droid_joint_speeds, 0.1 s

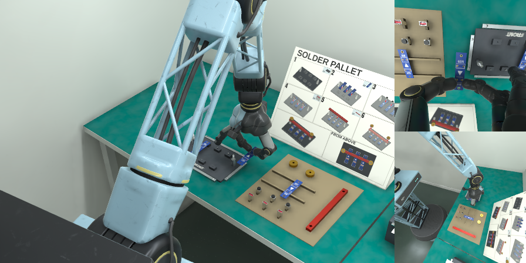R joints 4 41 14 107 -19 29 -55, 719 82 66, 8 1 -100, 22 97 3, 9, tips 0 -19 157, 30 110 168, 0 13 160, -30 111 168. Torso joints 497. Camera -319 -404 1022, 67 43 -61, 50 -86 -6

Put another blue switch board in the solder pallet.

[-0.41, 0.16, 0.04, -0.33, 0.07, 0.35, 0.33, 0.96, 0.000, 0.000, 0.000, 0.000, 0.000, 0.000, 0.000, 0.000, 0.000, 0.000, 0.000, 0.000, 0.000]
